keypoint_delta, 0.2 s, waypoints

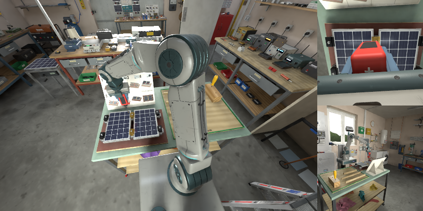R -222 472 465, -4 97 22, 98 -1 21, 42. Base. Camera 738, 0 76 65, 100 0 0

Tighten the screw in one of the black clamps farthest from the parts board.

R445498492511500505492500500 B500500500
